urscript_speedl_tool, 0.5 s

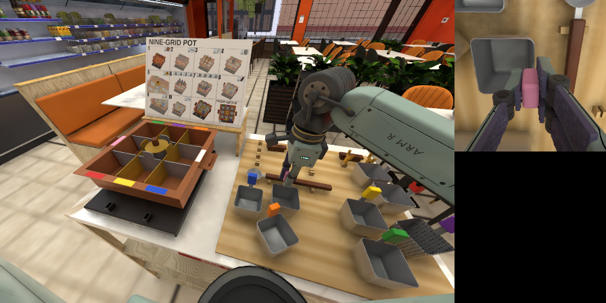R 173 338 274, 0 100 0, 25 0 97, 13. Base. Camera 1343, 0 65 76, 100 0 0

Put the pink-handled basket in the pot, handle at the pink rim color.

speedl(in_tool([0.012, 0.000, -0.142, 0.00, 0.00, -0.06]), a=5)
rq_move(255)
set_base([0.000, 0.000, 0.000])
